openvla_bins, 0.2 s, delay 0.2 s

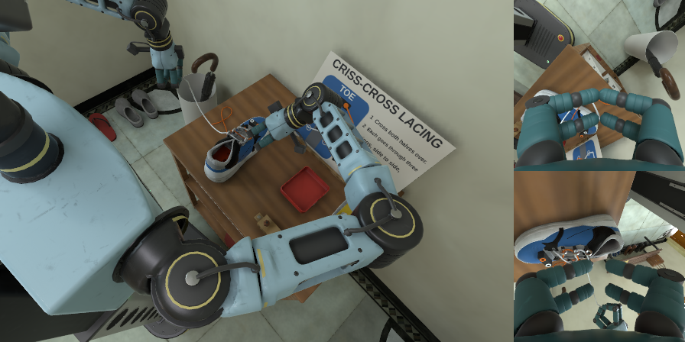R -5 -92 748, -66 27 70, -55 47 -69, 14, tips 19 -15 109, 19 15 109, -19 15 109, -19 -15 109. L -244 -267 800, -3 40 92, 1 -92 40, 0, tips 19 7 109, 19 -7 108, -19 -8 109, -19 9 109. Base. Camera 820, 9 -43 -90

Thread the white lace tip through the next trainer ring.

128 128 128 128 128 128 31 128 128 128 128 128 128 128 128 128 128 128 128 134 147 146 133 111 81 0 128 128 128 128 128 128 128 128 128 128 128 128 128 128 128
